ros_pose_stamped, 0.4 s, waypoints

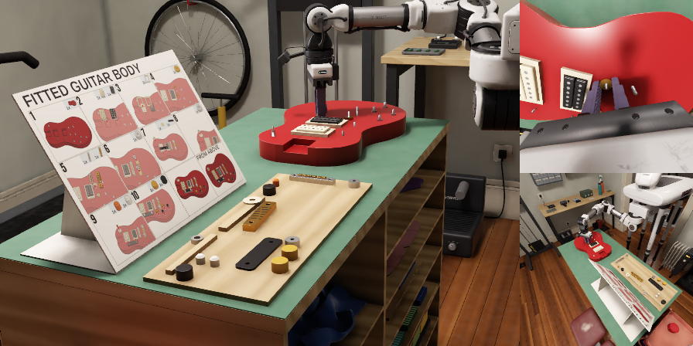R 689 -177 939, -1 0 -100, 50 -87 0, 21. Base. Camera 71 1304 1335, 45 -83 -32, -89 -46 -5
pose: {position: {x: 0.6887, y: -0.1774, z: 0.9394}, orientation: {x: 0.966, y: 0.259, z: -0.003, w: 0.000}}
gripper: {position: 0.0206}
base: {forward: 0.0000, left: 0.0000, turn_left: 0.000}

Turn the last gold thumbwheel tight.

pose: {position: {x: 0.6900, y: -0.1769, z: 0.9394}, orientation: {x: 0.984, y: -0.176, z: -0.001, w: 0.000}}
gripper: {position: 0.0124}
base: {forward: -0.0001, left: -0.0002, turn_left: 0.000}
